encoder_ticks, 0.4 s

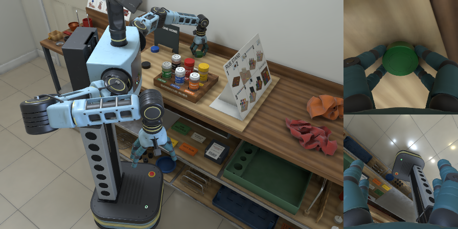R joints 63 129 -46 134 -62 93 -6, 242 -420 253, 0 0 -100, -95 -31 0, 112, tips 19 -66 131, 19 66 131, -19 66 131, -19 -66 131. L joints 62 80 -76 55 -86 76 3, 395 653 29, 0 0 -100, 88 48 0, 42, tips 19 29 131, 19 -30 131, -19 -30 131, -19 29 131. Torso joints 725. Base. Camera 336 -994 966, -5 74 -67, 100 9 2
2762,3517,1526,3574,1338,3110,1982,112,19,-66,131,19,66,131,-19,66,131,-19,-66,131,2749,2955,1184,2677,1071,2909,2081,42,19,29,131,19,-30,131,-19,-30,131,-19,29,131,725,0,0,2048

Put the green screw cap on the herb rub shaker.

2762,3517,1526,3574,1338,3110,1981,112,19,-66,131,19,66,131,-19,66,131,-19,-66,131,2760,2973,1189,2715,1062,2926,2160,24,19,0,119,19,14,108,-19,14,108,-19,-15,107,725,0,0,2048
